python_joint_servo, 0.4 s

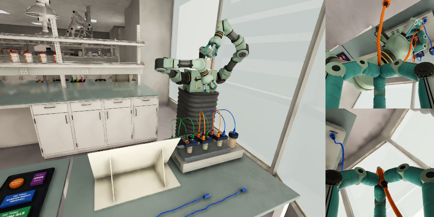R joints 122 49 -101 118 -67 72 129, 385 -93 401, -7 57 -82, -6 82 57, 9, tips 0 -10 131, 15 7 133, -9 6 132. L joints 133 1 -66 70 -93 119 143, 338 -134 643, 3 -42 -91, -7 91 -42, 0, tips 0 8 133, 7 -4 133, -7 -4 133. Torso joints 417. Base. Camera 1429 -809 658, -90 28 -33, 28 96 4
right.servo_j([2.127, 0.847, -1.768, 2.065, -1.177, 1.264, 2.247])
right.gripper.move(0.009)
right.move_thumb(0.000, -0.010, 0.131)
right.move_index(0.015, 0.007, 0.133)
right.move_middle(-0.009, 0.006, 0.132)
left.servo_j([2.318, 0.020, -1.158, 1.226, -1.630, 2.075, 2.504])
left.gripper.move(0.000)
left.move_thumb(0.000, 0.008, 0.133)
left.move_index(0.007, -0.004, 0.133)
left.move_middle(-0.007, -0.004, 0.133)
torso.move(0.417)
base.move(0.000, 0.000, 0.000)

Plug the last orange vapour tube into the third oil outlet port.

right.servo_j([2.127, 0.846, -1.768, 2.066, -1.177, 1.263, 2.250])
right.gripper.move(0.000)
right.move_thumb(0.000, -0.001, 0.125)
right.move_index(-0.009, -0.007, 0.108)
right.move_middle(0.014, 0.002, 0.113)
left.servo_j([2.318, 0.022, -1.157, 1.228, -1.629, 2.076, 2.505])
left.gripper.move(0.012)
left.move_thumb(0.000, -0.009, 0.118)
left.move_index(-0.015, 0.008, 0.110)
left.move_middle(0.014, 0.008, 0.111)
base.move(-0.001, -0.024, 0.056)
